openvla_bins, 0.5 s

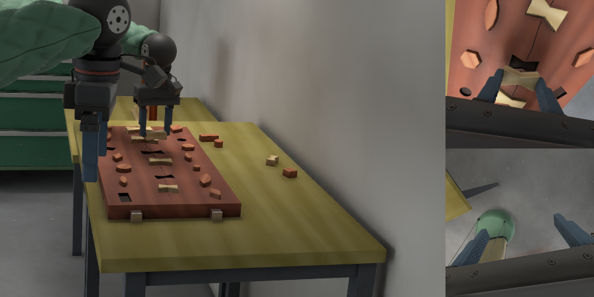R -185 17 1076, -7 96 28, 5 29 -96, 110. L -175 -45 1914, -8 95 29, -91 5 -41, 54. Base. Camera 568, 8 -96 -28

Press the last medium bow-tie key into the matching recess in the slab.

128 128 128 128 128 128 255 126 133 124 127 133 129 103 128 128 128
